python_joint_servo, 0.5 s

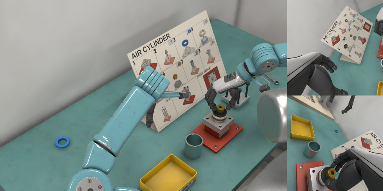R joints 134 45 -105 116 98 -52 19, 514 -101 127, 0 -1 -100, 62 79 -1, 32, tips 15 24 124, 24 71 126, 6 71 125. L joints 129 52 -77 113 88 -87 47, 526 191 231, 0 0 -100, -96 28 0, 63, tips 15 -8 125, 21 -86 126, 4 -86 126. Torso joints 152. Base. Camera -159 617 1005, 64 -40 -66, -52 -85 0
right.servo_j([2.340, 0.793, -1.826, 2.016, 1.711, -0.910, 0.334])
right.gripper.move(0.032)
right.move_thumb(0.015, 0.024, 0.124)
right.move_index(0.024, 0.071, 0.126)
right.move_middle(0.006, 0.071, 0.125)
left.servo_j([2.248, 0.907, -1.346, 1.979, 1.535, -1.516, 0.828])
left.gripper.move(0.063)
left.move_thumb(0.015, -0.008, 0.125)
left.move_index(0.021, -0.086, 0.126)
left.move_middle(0.004, -0.086, 0.126)
torso.move(0.152)
base.move(0.000, 0.000, 0.000)

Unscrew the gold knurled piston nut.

right.servo_j([2.538, 0.509, -1.956, 2.120, 1.407, -1.314, 1.725])
right.gripper.move(0.033)
right.move_thumb(0.015, 0.023, 0.124)
left.servo_j([2.252, 0.908, -1.344, 1.979, 1.537, -1.519, 0.827])
left.gripper.move(0.064)
left.move_thumb(0.015, -0.007, 0.125)
left.move_middle(0.004, -0.085, 0.125)
torso.move(0.150)
